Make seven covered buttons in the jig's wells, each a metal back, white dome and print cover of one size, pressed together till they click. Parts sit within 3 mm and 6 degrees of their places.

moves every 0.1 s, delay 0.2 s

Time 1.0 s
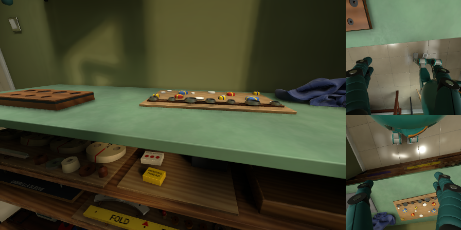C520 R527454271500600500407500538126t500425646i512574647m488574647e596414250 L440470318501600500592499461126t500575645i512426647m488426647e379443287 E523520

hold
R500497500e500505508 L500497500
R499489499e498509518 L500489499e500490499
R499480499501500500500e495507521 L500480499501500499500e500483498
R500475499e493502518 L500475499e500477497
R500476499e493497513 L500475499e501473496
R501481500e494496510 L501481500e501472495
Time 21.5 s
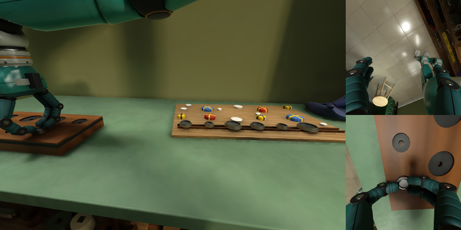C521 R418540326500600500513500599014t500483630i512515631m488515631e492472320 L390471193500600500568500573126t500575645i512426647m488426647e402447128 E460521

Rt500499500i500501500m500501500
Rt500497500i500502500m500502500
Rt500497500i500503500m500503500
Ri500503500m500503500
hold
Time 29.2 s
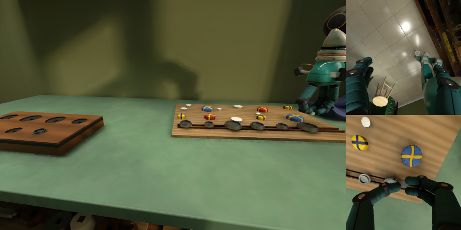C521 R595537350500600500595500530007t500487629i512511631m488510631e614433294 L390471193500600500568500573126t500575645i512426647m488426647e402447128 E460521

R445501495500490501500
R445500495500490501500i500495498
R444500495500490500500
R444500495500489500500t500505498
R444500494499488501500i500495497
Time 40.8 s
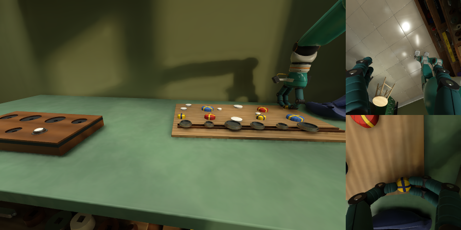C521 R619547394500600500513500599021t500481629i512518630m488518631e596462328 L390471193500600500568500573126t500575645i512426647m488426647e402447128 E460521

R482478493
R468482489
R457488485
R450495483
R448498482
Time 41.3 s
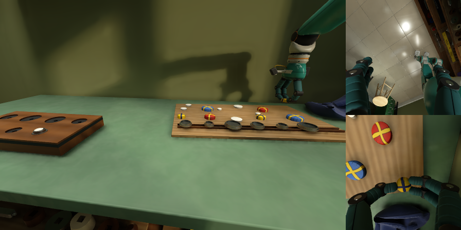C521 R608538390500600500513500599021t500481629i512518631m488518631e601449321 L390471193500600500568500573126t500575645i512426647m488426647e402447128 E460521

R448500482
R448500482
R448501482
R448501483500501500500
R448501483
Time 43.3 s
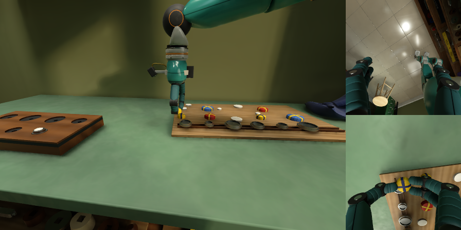C521 R496536350500600499513500599021t500481629i512518631m488518631e565460341 L390471193500600500568500573126t500575645i512426647m488426647e402447128 E460521

R448494482
R449495482
R448495483
R448496482e449503494
R448498482e449502491
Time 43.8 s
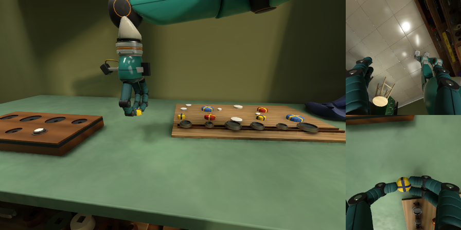C521 R468534340500600499513501599021t500481629i512518631m488518631e539465342 L390471193500600500568500573126t500575645i512426647m488426647e402447128 E460521

R448499482e450503487
R449501482
R451499483
R458501485
R465501488
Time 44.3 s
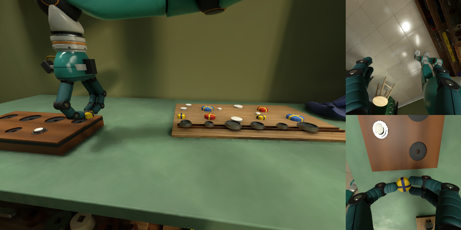C521 R440533330501600499513501599021t500481629i512518631m488518631e511467334 L390471193500600500568500573126t500575645i512426647m488426647e402447128 E460521

R476501491
R485501494
R493500498
R498500500
hold
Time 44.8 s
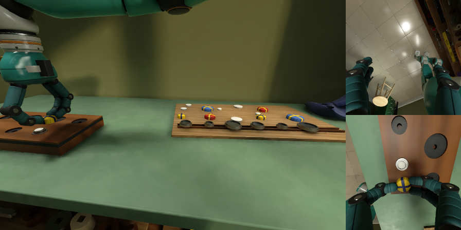C521 R425533325500600500513500599021t500481629i512518631m488518631e500468327 L390471193500600500568500573126t500575645i512426647m488426647e402447128 E460521

hold
hold
R493503501
R486506502
R484507502
R486507501
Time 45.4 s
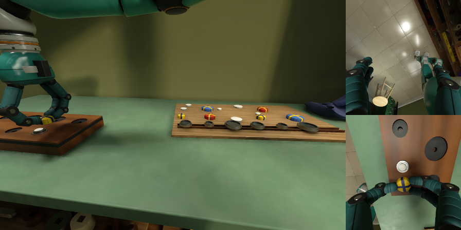C521 R423534325500600500513500599021t500481629i512518631m488518631e497469325 L391471193500600500568500573126t500575645i512426647m488426647e402447128 E460521

R490507501
R495507501
R499508501
R500508500
R500508500
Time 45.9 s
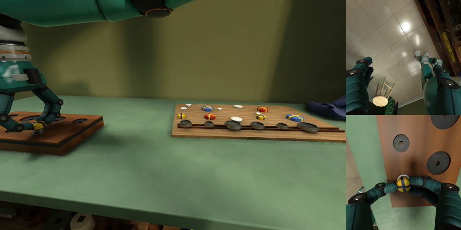C521 R418538326500600500513500599021t500481629i512518631m488518631e492472320 L390471193500600500568500573126t500575645i512426647m488426647e402447128 E460521

R500508500
R500509500
R500511500t500512495
R500511500
Rt500509497i500492497m500492497
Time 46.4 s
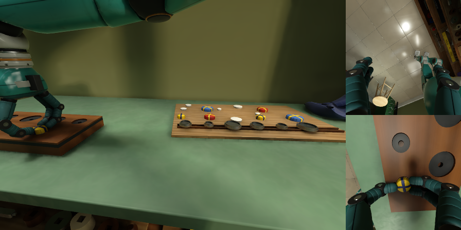C521 R417540326499600500513500599021t500480628i512518630m488518630e492473320 L391471193500600500569500573126t500575645i512426647m488426647e402447128 E460521

R500505500t500503499i500497499m500497499
R500501500t500499500i500501500m500501500e500496500
R500500499t500498500i500502500m500502500
R500499499t500497500i500503500m500503500
hold
hold
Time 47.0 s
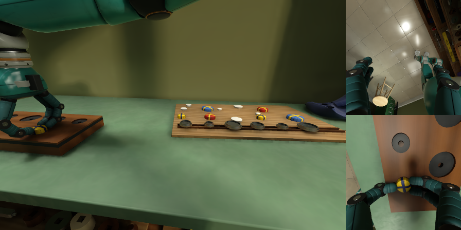C521 R418540326500600500513500599023t500479629i512519630m488519630e492472320 L390471193500600500568500573126t500575645i512426647m488426647e402447128 E460521

Ri500502500
Rt500500501m500501501
R500497501
R501492501
R507487501
R516483503i500500501
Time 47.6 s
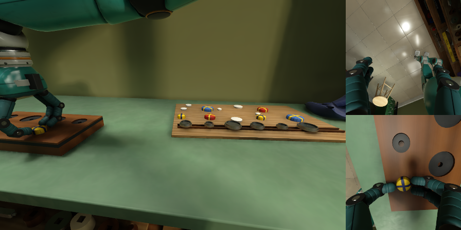C521 R418539326500600500513500599028t500477629i512522630m488522631e492471320 L390471193500600500568500573126t500575645i512426647m488426647e402447128 E460521

R529484506t500497500i500503501m500503500
R541488509
R549494510i500502500
R552498510e550493526
R553500510e551493521
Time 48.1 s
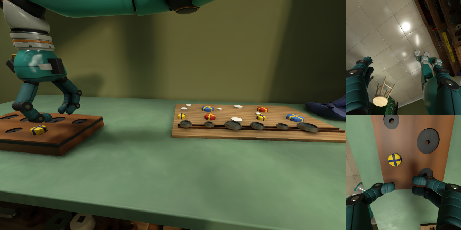C521 R435532330500600500513500599033t500475629i512524631m488524631e510467334 L391471193500600500568500573126t500575645i512426647m488426647e402447128 E460521

R553501509e551494517
R553501509
R554505509
R553504509
R554508508
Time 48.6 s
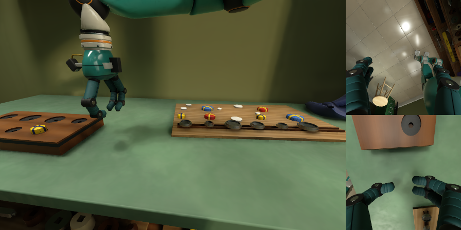C521 R464532335499600500513500599033t500474629i512524631m488525631e538463342 L390471193500600500569500573126t500575645i512426647m488426647e402447128 E460521

R553509508
R553509508e549491494
R553507507
R553506506
R554505506500500499500
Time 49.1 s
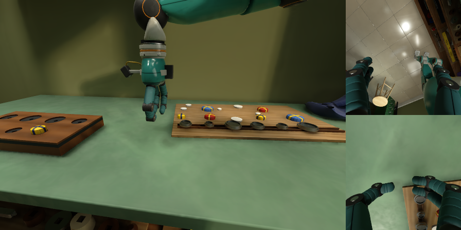C521 R493536339499600500513500599033t500474629i512524631m488525631e566460340 L390471193500600500568500573126t500575645i512426647m488426647e402447128 E460521

R554502506
R554500506
R554500505
R555500505
R555500505
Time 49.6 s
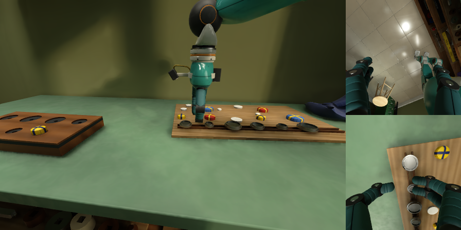C521 R522538342500600500513500599033t500474629i512524631m488525631e591452329 L390471193500600500568500573126t500575645i512426647m488426647e402447127 E460521

R554500504
R552501503
R548502503
R540502503e515489477
R530501502
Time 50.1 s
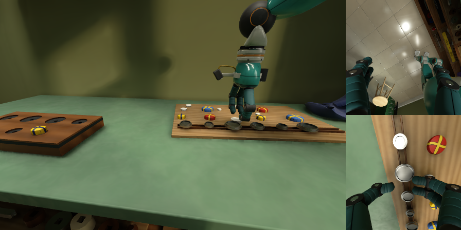C521 R550538345500600500514500599033t500474629i512524631m488525631e605440312 L390471193500600500568500573126t500575645i512426647m488426647e402447128 E460521

R520501501
R512501500
hold
hold
hold
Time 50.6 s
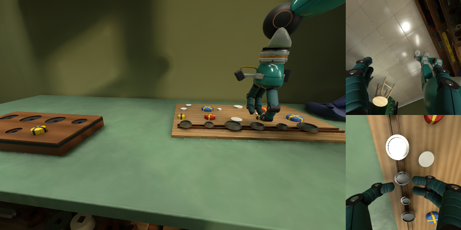C521 R560539345500600500514500599033t500474629i512524631m488525631e609438307 L390471193500600500568500573126t500575645i512426647m488426647e402447128 E460521

hold
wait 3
R500505499
R500510498
R500512498
R499511499
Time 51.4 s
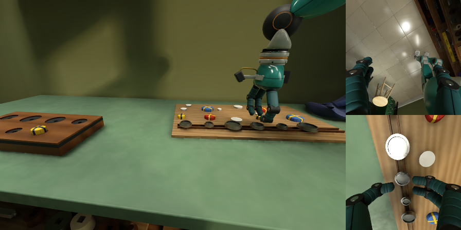C521 R560541345500600500514500599033t500474629i512524631m488525631e608438308 L390471193500600500568500573126t500575645i512426647m488426647e402447128 E460521

R500509499
R500506500t500506500i500496500m500495500
R500503500i500495500
Rt500506500i500495500m500495500
Ri500495500m500495500
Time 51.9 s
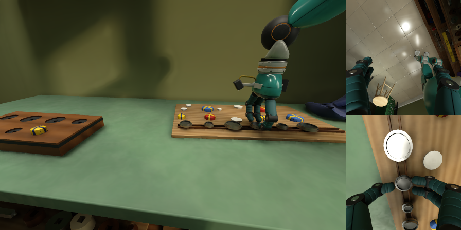C521 R560545344500600500514500599027t500478629i512522631m488522631e607439310 L390471193500600500568500573126t500575645i512426647m488426647e402447128 E460521

R500500500t500498500i500499500m500499500
Rt500500499i500498499m500497499
R500501500t500502498i500497498m500496498
Rt500504498i500496498m500496498
hold
R500497500t500505498i500495498m500495498
R500492500
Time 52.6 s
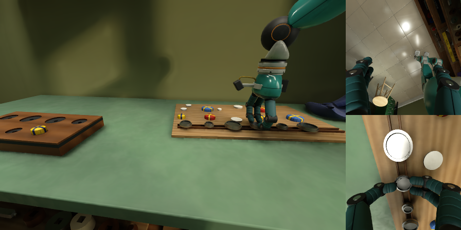C521 R560545344500600500514500599024t500479629i512520631m488520631e607439310 L390471193500600500568500573126t500575645i512426647m488426647e402447128 E460521

R495486500
R484481500
R470481500
R456487500
R447494500
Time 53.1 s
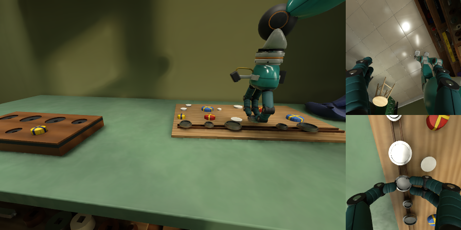C521 R553537344500600500514500599024t500478629i512519631m488519631e607439310 L390471193500600500568500573126t500575645i512426647m488426647e402447128 E460521

R444498500
R443500499
R443500499
R443500498
R443500498e456519529
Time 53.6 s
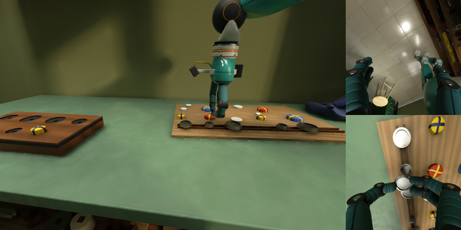C521 R524536344500600500513500599024t500478629i512519631m488519631e592451328 L390471193500600500568500573126t500575645i512426647m488426647e402447128 E460521

R443499498e452515525
R444497498
R445495497
R444492497
R445492496500500501500
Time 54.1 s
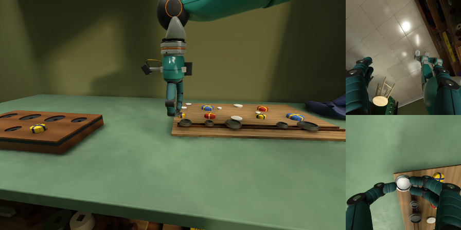C521 R493533343501600500513500599024t500478629i512519631m488519631e566459341 L390470193500600500569500573126t500575645i512426647m488426647e402447128 E460521

R445490496
R451491496
R459493497e459500498
R469494498
R479496498
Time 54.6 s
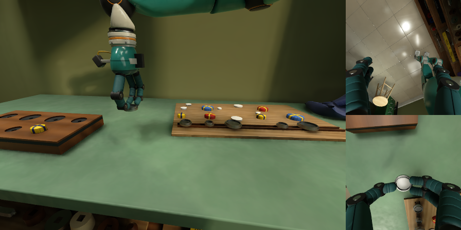C521 R466529341500600500513500599024t500478629i512519631m488519631e540462343 L390470193500600500568500573126t500575645i512426647m488426647e402447128 E460521

R489500499
R495499500
hold
hold
hold
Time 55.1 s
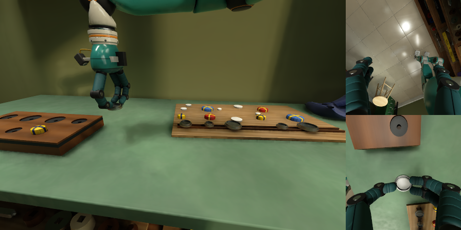C521 R460529340500600500513500599024t500478629i512519631m488519631e534463342 L390471193500600500568500573126t500575645i512426647m488426647e402447128 E460521

B502502500
B509509500
B518517500
B526524499
B530527499
B528526500
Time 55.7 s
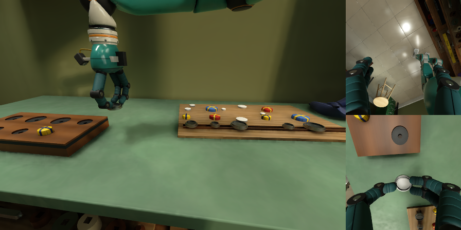C521 R456529340499600500514500599024t500478629i512519631m488519631e531464341 L387472193500600500569500573126t500575645i512426647m488426647e398448128 E460521

B522520500
B514512500
hold
hold
hold
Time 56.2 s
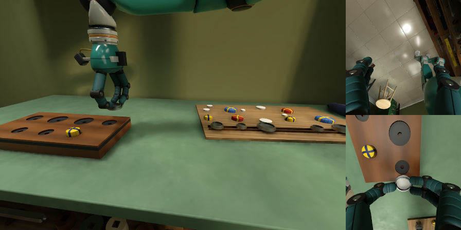C521 R462534342500600500514500599024t500478629i512519631m488519631e537468343 L392476195500600500569500573126t500575645i512426647m488426647e404452130 E460521

hold
hold
hold
hold
hold
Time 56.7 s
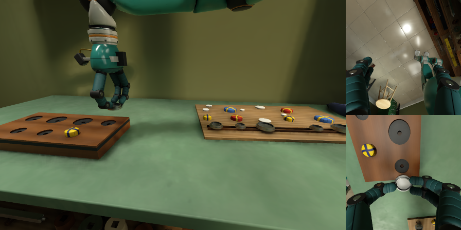C521 R457528340500600500514500599024t500478629i512519631m488519631e532462341 L387470194500600500569500572126t500575645i512426647m488426647e398447128 E460521

Rt500506497i500496499
hold
R500501500
R500505499
R500509498
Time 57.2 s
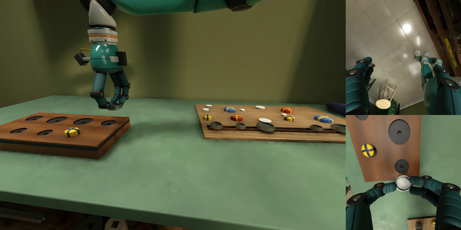C521 R458528340500600500514500599024t500479629i512519631m488519631e532462341 L387470194500600500569500572126t500575645i512426647m488426647e398447128 E460521

R500510498
R500508500
R500504500
hold
hold
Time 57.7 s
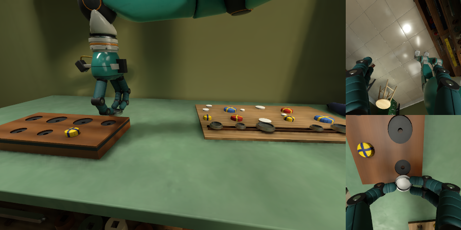C521 R458532339500600500514500599024t500479629i512519631m488519631e532464341 L387470194500600500569500572126t500575645i512426647m488426647e398447128 E460521

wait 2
R494504501
R488507502
R485510501500500499500
R487510501
R492509501
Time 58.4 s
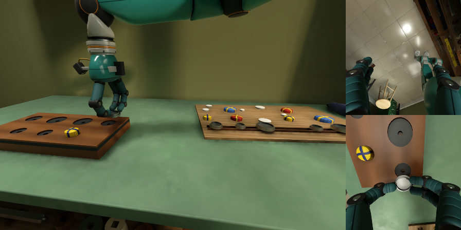C521 R454534340500600500515500599024t500479629i512519631m488519631e528466340 L387470194500600500569500572126t500575645i512426647m488426647e398447128 E460521

R496508501
R499507500
R500505500
R500504500
R500504500t500504498i500497499m500496498
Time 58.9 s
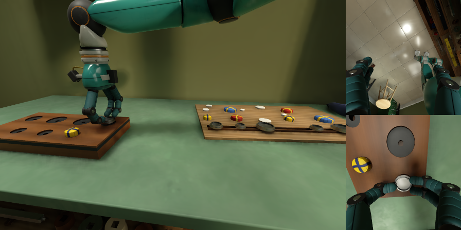C521 R451539340501600500515500599024t500479629i512519631m488519631e525469339 L387470194500600500569500572126t500575645i512426647m488426647e398447128 E460521

Rt500501499i500499499m500499499
Rt500499500i500501500m500501500
Rt500497500i500502500m500502500
Rt500496500i500504500m500504500
Rt500497500
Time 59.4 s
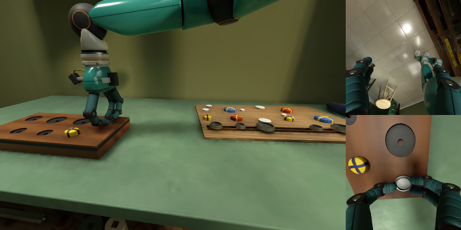C521 R451540340500600500515500599024t500478629i512520631m488520631e525469339 L387470194500600500569500572126t500575645i512426647m488426647e398447128 E460521

hold
Rt500500501
hold
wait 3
R500495500
R502490501t500501500m500499500
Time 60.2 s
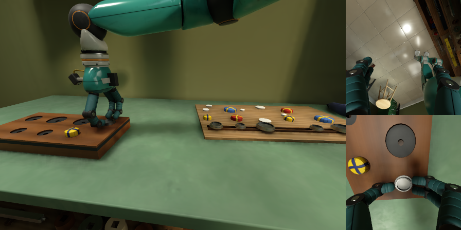C521 R451540340500600500515500599031t500475630i512523631m488524631e525469339 L387470194500600500569500572126t500575645i512426647m488426647e398447128 E460521

R508484505t500503499i500498499m500498499
R517482510500498500500i500497500m500497500
R528484516500496500500i500498499m500498499
R537489521500494500500t500503499i500497499m500497499e536488505
R543495524499493500500t500501500i500499500m500499500e540490504
